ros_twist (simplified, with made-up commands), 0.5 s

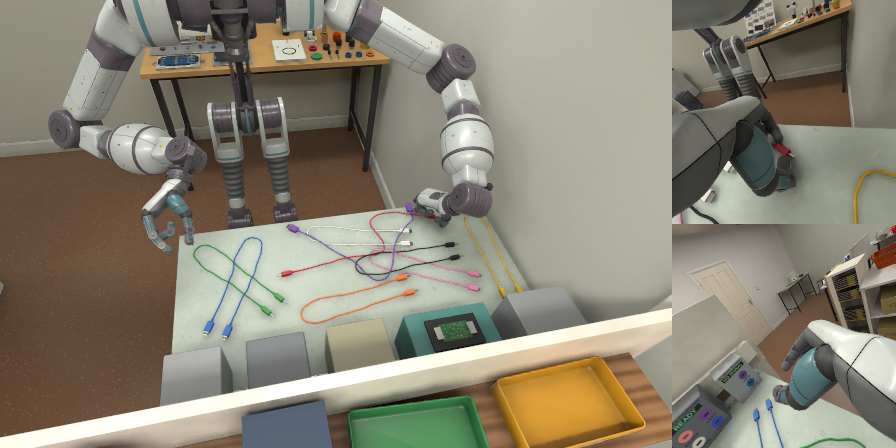R 528 -202 164, 83 31 -47, 37 -93 4, 16, tips 21 32 153, 23 83 155, 8 54 93. L 431 543 0, -10 14 -98, 84 54 -1, 14, tips 24 -34 133, 26 -83 135, 8 -54 93. Base. Camera 1180 28 943, -63 17 -76, 21 98 4

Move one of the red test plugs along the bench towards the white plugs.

right_twist: {linear: {x: -0.031, y: 0.014, z: -0.040}, angular: {x: 0.34, y: 0.13, z: -0.18}}
right_gripper: {position: 0.016}
right_thumb: {thumb_x: 0.000, thumb_y: 0.000, thumb_z: 0.000}
right_index: {index_x: 0.000, index_y: 0.000, index_z: 0.000}
right_middle: {middle_x: 0.000, middle_y: 0.000, middle_z: 0.000}
left_twist: {linear: {x: 0.000, y: 0.000, z: 0.000}, angular: {x: 0.00, y: 0.00, z: 0.00}}
left_gripper: {position: 0.015}
left_thumb: {thumb_x: 0.000, thumb_y: 0.000, thumb_z: 0.000}
left_index: {index_x: 0.000, index_y: 0.000, index_z: 0.000}
left_middle: {middle_x: 0.000, middle_y: 0.000, middle_z: 0.000}
cmd_vel: {linear: {x: 0.000, y: 0.000}, angular: {z: 0.000}}
